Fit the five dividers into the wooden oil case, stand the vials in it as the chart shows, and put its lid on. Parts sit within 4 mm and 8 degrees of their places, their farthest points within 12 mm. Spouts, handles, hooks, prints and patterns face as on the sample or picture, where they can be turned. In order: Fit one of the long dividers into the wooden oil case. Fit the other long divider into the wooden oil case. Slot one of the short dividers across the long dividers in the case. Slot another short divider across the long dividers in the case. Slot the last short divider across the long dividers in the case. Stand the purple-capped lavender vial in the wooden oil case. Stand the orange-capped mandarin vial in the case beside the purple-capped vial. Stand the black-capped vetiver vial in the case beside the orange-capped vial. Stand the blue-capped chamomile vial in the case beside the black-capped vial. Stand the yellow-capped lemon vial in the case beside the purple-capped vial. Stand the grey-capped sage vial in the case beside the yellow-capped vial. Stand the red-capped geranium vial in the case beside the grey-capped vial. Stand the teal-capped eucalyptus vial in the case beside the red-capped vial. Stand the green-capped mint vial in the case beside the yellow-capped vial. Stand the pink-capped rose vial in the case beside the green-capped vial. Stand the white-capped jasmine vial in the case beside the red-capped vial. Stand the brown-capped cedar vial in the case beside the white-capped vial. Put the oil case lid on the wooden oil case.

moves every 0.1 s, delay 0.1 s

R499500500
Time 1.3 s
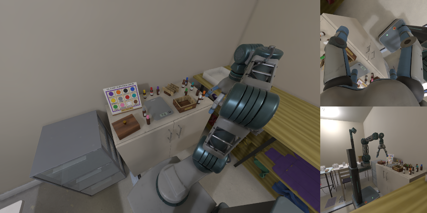C545 R583608359500600500420500440160t500407658i593500658m500593658r407500658e552552298

B500500498
B500500494
B500500487
B500500481
B500500474
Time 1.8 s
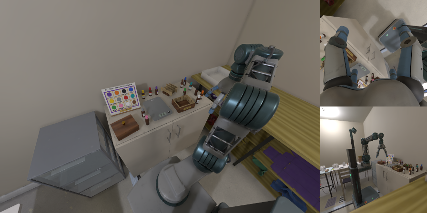C545 R583608360500600500420500440160t500407658i593500658m500593658r407500658e552552299

R499499499 B500500469
B500500463
R500500499 B500500459
B500500453
B500500448
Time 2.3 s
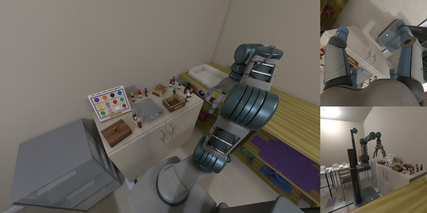C545 R583608359500600500420500440160t500407658i593500658m500593658r407500658e552552299

B500500443
B500500438
B500500434
B500500431
R500500499 B500500427
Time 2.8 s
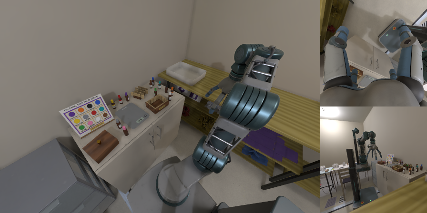C546 R583608359500600500420500440160t500407658i593500658m500593658r407500658e551552298

B500500424
B500500421
B500500419
R499499499 B500500417
B500500416
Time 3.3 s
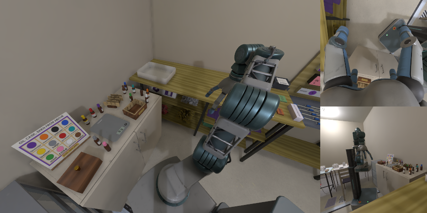C546 R583608359500600500420500440160t500407658i593500658m500593658r407500658e551552297

B500500415
B500500414
B500500414
B500500415
B500500416
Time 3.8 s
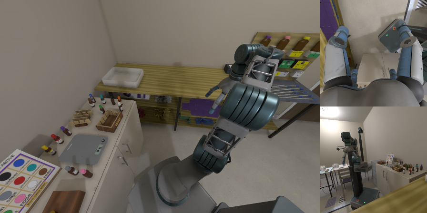C546 R583608359500600500420500440160t500407658i593500658m500593658r407500658e551552298

B500500417
B500500419
B500500422
B500500424
B500500427
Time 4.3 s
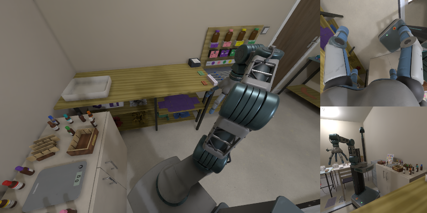C546 R583608359500600500420500440160t500407658i593500658m500593658r407500658e551552298

B500500431
B500500435
B500500439
B500500443
B500500449
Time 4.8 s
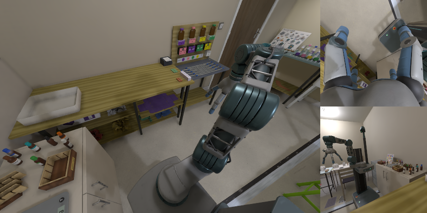C546 R583608359500600500420500440160t500407658i593500658m500593658r407500658e551552298

B500500454
R501500500 B500500459
B500500464
B500500471
B500500477
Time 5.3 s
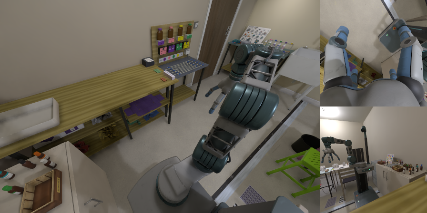C545 R583608359500600500420500440160t500407658i593500658m500593658r407500658e552552298

B500500483
B500500488
R500500499
B505500498
B516500498
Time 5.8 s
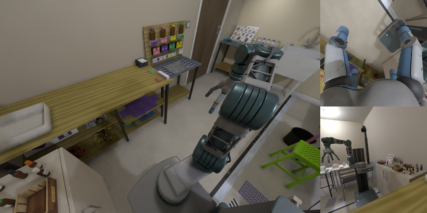C545 R583608359500600500420500440160t500407658i593500658m500593658r407500658e552552299

B529500496
B542500494
B552500493
B558500491
B560499491
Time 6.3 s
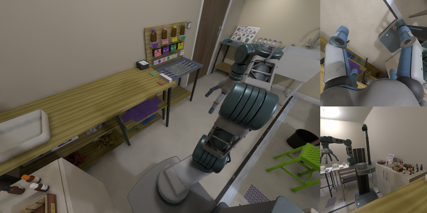C545 R583608359500600500420500440160t500407658i593500658m500593658r407500658e552552299

B559499491
B554500493
B546500495
B536500495
B523500496
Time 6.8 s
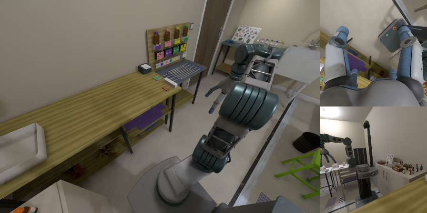C545 R583608359500600500420500440160t500407658i593500658m500593658r407500658e552552298

hold
hold
hold
hold
hold
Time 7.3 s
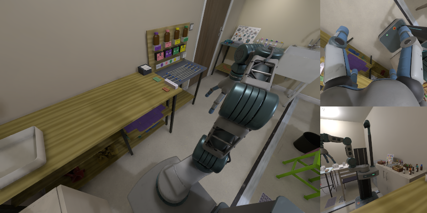C545 R583608359500600500420500440160t500407658i593500658m500593658r407500658e552552299

hold
hold
hold
hold
B501500503
B502500509
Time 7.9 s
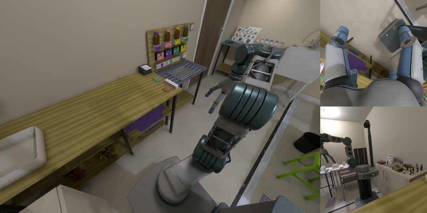C545 R583608359500600500420500440160t500407658i593500658m500593658r407500658e552552299

B503500517
B504500523
B505500529
B507500534
R499500501 B508500540
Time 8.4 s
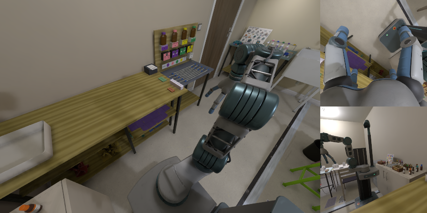C545 R583608359500600500420500440160t500407658i593500658m500593658r407500658e551552300

B509500545
B509500551
B511501555
B512501560
B512501564
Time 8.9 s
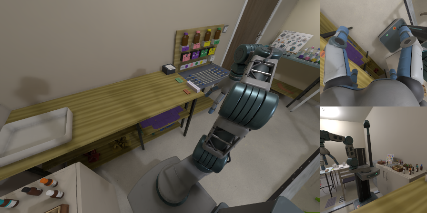C545 R583608360500600500420500440160t500407658i593500658m500593658r407500658e550552300

B513501568
B514501571
B515501574
R499499500 B515501577
B515501580
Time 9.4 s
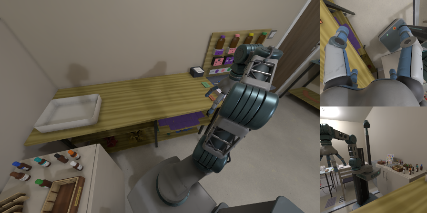C545 R583608360500600500420500440160t500407658i593500658m500593658r407500658e550552300

R499500500 B516501582
B516501583
B516502584
B517502585
B517502585
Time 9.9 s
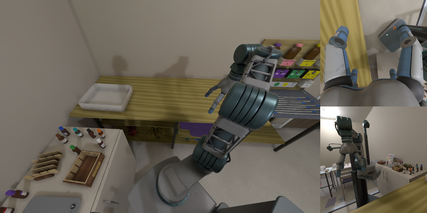C545 R582608360500600500420500440160t500407658i593500658m500593658r407500658e551552299

B516502583
B516502583
B516502581
B515502579
B515502577
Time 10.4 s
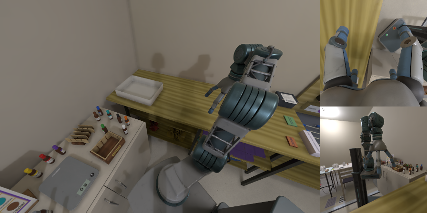C545 R582608360500600500420500440160t500407658i593500658m500593658r407500658e552552299

B515502574
B514501571
B513501567
B512501564
B511501561
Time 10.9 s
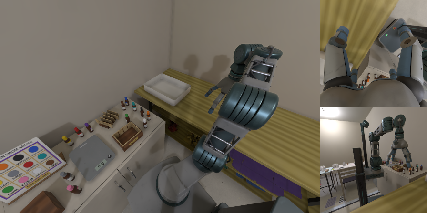C545 R582608360500600500420500440160t500407658i593500658m500593658r407500658e550552300

B510501556
B510501551
B509501546
R500500500 B508501541
R501500499 B506501535
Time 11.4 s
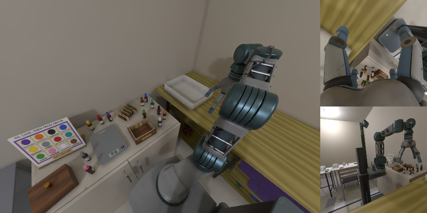C545 R583608360500600500420500440160t500407658i593500658m500593658r407500658e551552299

B505501529
B504501523
B503501517
R501500499 B502501511
R501500499
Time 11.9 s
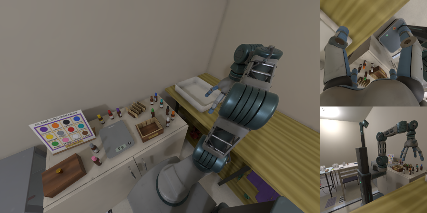C545 R583608359500600500420500440160t500407658i593500658m500593658r407500658e552552299

hold
hold
R498501502t500511500i490500500m500490500r510500500e508500491 B500500500
R494502503500501500500t500512500i488500500m500488500r512500500e514501483
R491502501t500511500i489500500m500489500r511500500e512501483
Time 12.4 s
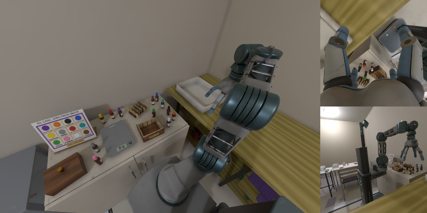C545 R582608360500600500420500440156t500413658i588500658m500588658r412500658e555552295

R490501501t500510499i490500499m500490499r510500499e506500489
R482504505500502500500t500511500i489500500m500490500r511500500
R467509510500504500500t500511500i489500500m500489500r511500500
R454513514501505500500t500512500i489500500m500489500r511500500
R447514515501505500500t500511500i489500500m500489500r511500500
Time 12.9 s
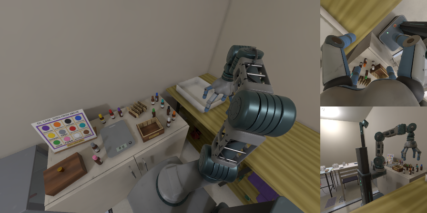C545 R571611363500600500417500444123t500430658i572500658m500572658r428500658e554552293

R447515515501506501500t500511500i489500500m500489500r511500500
R447516516501506504500t500512500i489500500m500489500r511500500
R447516516501506505500t500512500i489500500m500489500r511500500
R447515515500506504500t500512500i488500500m500488500r512500500
R447515515501506503500t500512500i488500500m500488500r512500500
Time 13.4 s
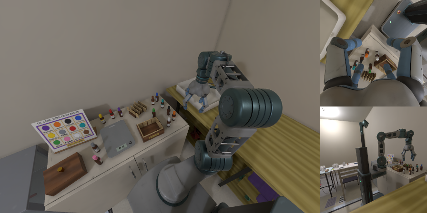C545 R541620372496600501411497455085t500451658i554500658m500554658r446500658e550552300

R447516516501505503500t500512500i488500500m500488500r512500500
R448516515501505503500t500513500i487500500m500487500r513500500
R447516515501506502500t500513500i487500500m500487500r513500500
R447516516501506502500t500513500i487500500m500487500r513500500
R448516516501506502500t500513500i487500500m500487500r513500500
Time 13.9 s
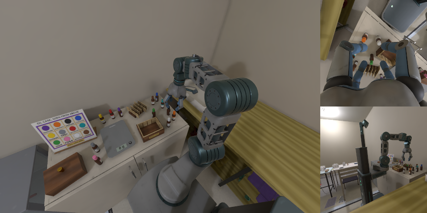C545 R516628379493600503407495463050t500468658i537500658m500537658r463500658e542552311

R448516516501506503500t500506499i487500499m500487499r513500499e482505527
R447516515502505503500t500506499i488500499m500488499r512500499
R448516515502505502500t500508497i490500496m500490496r510500496
R447516516501506502500t500502500i497500500m500497500r503500500
R448517515501506502500t500505498i490500496m500490496r510500496
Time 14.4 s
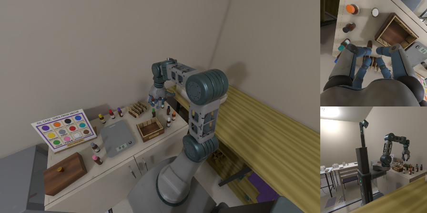C545 R488636388490599505404492473019t500482656i520500656m500520656r480500656e530555326

R449517515502506502500t500498502i500500502m500500502r500500502
R448517515502506502500t500504499i495500498m500495498r505500498
R448518515502506502500t500497501i504500502m500504502r496500502
R449518515502506502500
R450519514502505502500
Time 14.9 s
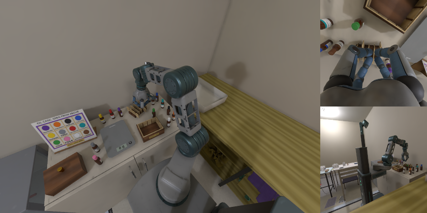C545 R461645396488599509402490484016t500482656i517500656m500517656r483500656e511560339

R457519512501504502500t500499501i502500501r498500501
R470518509501503501500
R484517506501502501500
R494518502e495509505
R499515500
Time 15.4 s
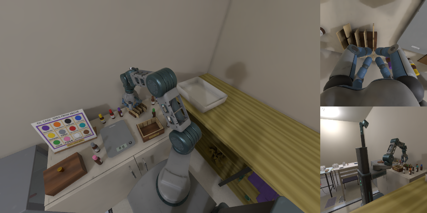C545 R444655401487599510401488490021t500480658i520500657m500520657r480500657e500566346

R501507500
hold
hold
R501500500
hold
R501505501
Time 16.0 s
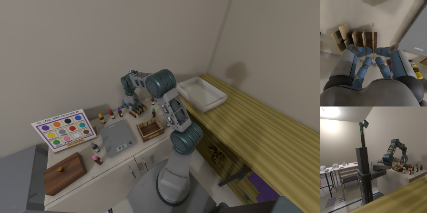C545 R444658401487599511401488489021t500480658i520500657m500520657r480500657e500567346

R502510501
R502515501
R501516500t500505499i496500500m500496500r504500500
R500513500t500505499
R500507500t500505500i496500500m500496500r505500500
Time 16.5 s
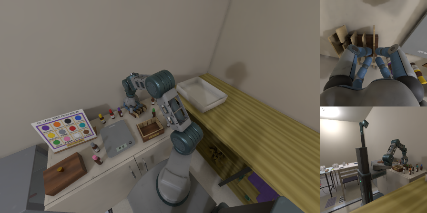C545 R445664401487599511401488489017t500483657i518500657m500518657r482500657e498569347

R500503500t500504500i495500500m500496500r505500500
Rt500504500m500496500r505500500
Rt500499500i500500501m500496500r505500500
Rt500504498i494500497m500494497r506500497
Rt500514492i477500486m500479487r521500487
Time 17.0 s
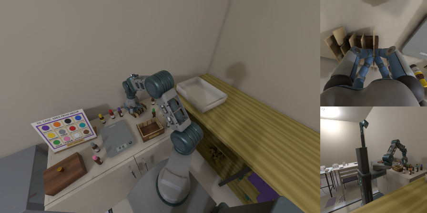C545 R444665401486598511401488489008t500487657i514500658m500514657r487500658e498569348

Rt500524485i465500474m500466475r533500474
Rt500525483i463500470m500463471r537500470
R500496500t500524483
R500488500m500465472r535500471
R502479497500498500500i465500472
R507471493500494500500t500523484
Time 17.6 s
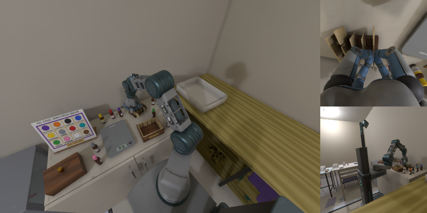C545 R445662401486598511401488489003t500489655i512500656m500512656r489500656e500567346

R513470488500489500500
R517474484500484500500
R520481481500481500500
R521487480500480500500
R522491480500480500500
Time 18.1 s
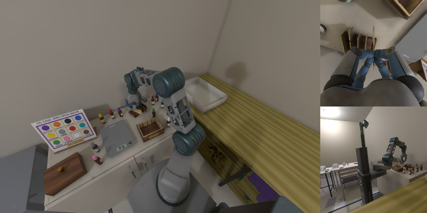C545 R452650393484598508407488465003t500489656i512500656m500512656r489500656e511560338

R521494480499480499500
R521495480499480499500
R521497480499480500500
R522498480500480500500
R521500479500480500500
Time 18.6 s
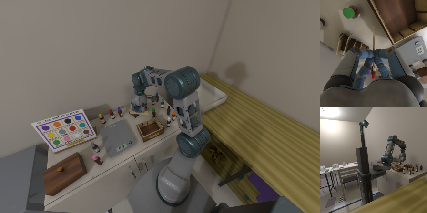C545 R465647381482598501429488431003t500489656i512500656m500512656r489500656e521557331

R521501480499480500500
R521502480499480500500
R522504480500480500500
R521505479500480500500
R519507482500482499500
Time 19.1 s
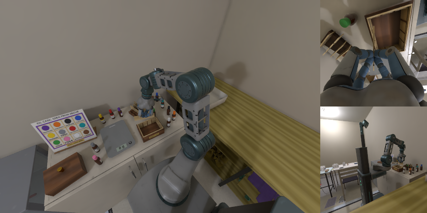C545 R475648371483598495455488412003t500489656i512500656m500512656r489500656e529555324

R514510487499486499500
R509510491499491500500
hold
hold
hold
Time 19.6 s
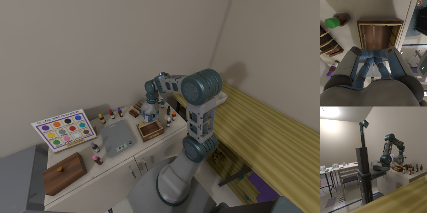C545 R480652366484598492472487405003t500489656i512500656m500512656r489500656e531554323

hold
R500502501
R500504501499501501500
R500506501
R501506500
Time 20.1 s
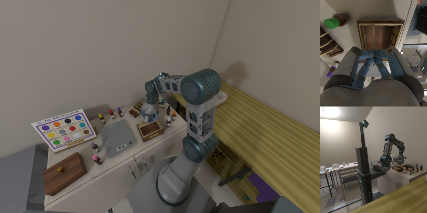C545 R480653366483598491471486405003t500489656i512500656m500512656r489500656e531555324

R500504500
R500502500
hold
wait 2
R500503500
R500505500
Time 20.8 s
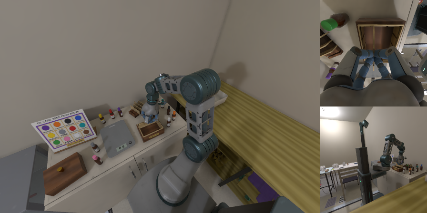C545 R480654366483598491471486405003t500489656i512500656m500512656r489500656e530555324

R500504500
hold
hold
R500495500t500522485i465499472r535499471
R500489500
R500489500
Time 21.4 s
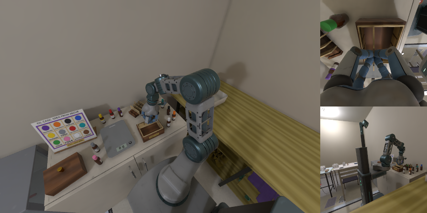C545 R480654366483598491471486405003t500489656i512500656m500512656r489500656e531555324

hold
Ri465499472r535499471
Ri465499472r535499471
Ri465499472m501465471r535499470
R500501500i465499472r535499470
R499502499i465499471r535499470
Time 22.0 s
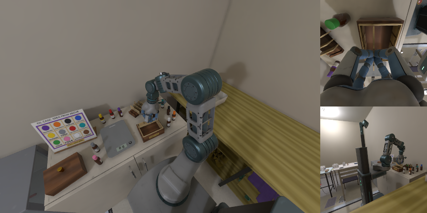C545 R480652366483598491471486405003t500489656i512500656m500512656r489500656e531555323

R499504499i465499472r535499471
R499505499i465499472r535499471
R500505500i465499472r535499471
Ri465499472r536499470
Ri465499472r536499470
